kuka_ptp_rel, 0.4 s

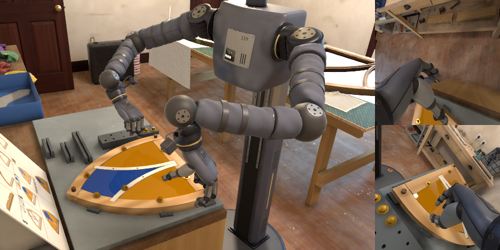R joints 49 57 -69 101 103 -63 -71, 427 -198 98, 0 3 -100, -19 98 3, 12, tips 15 28 124, 15 66 125, 7 44 74, -10 41 66, -21 39 59. L joints 67 38 -61 78 62 -115 154, 585 289 201, 18 -29 -94, 49 -80 34, 84, tips 3 26 115, 21 -73 126, 2 -74 126, -10 -40 67, -22 -39 60. Torso joints 830. Base. Camera 1041 787 761, -59 -66 -47, -76 65 3

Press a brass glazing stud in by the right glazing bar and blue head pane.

R: PTP_REL {A1 -4.75, A2 10.73, A3 -1.54, A4 3.29, A5 5.46, A6 0.20, A7 -14.28}
R: GRIP(12.2)
L: PTP_REL {A1 0.08, A2 -0.15, A3 -0.05, A4 -0.32, A5 -0.05, A6 0.04, A7 -0.15}
L: GRIP(83.4)
